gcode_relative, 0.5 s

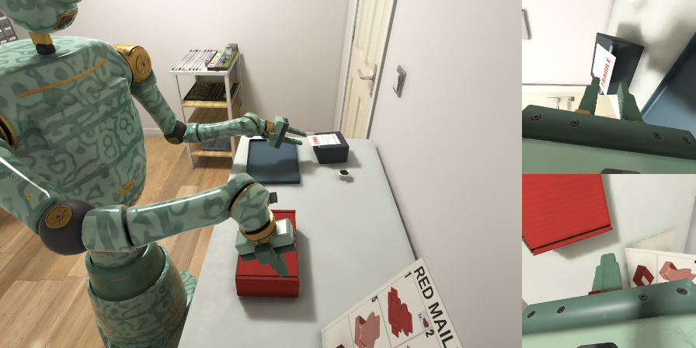R 663 -119 986, 32 9 -94, 89 30 34, 0. L 533 518 930, 84 42 -34, -31 -15 -94, 29. Base. Camera 786 -518 1552, -30 74 -60, 93 36 -3

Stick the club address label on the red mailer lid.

T1 G91 G1 X0.0 Y0.0 Z0.0 A0.0 B0.0 C0.0 S0.1
T2 G91 G1 X26.8 Y12.7 Z-5.6 A1.2 B-2.4 C0.0 S25.8
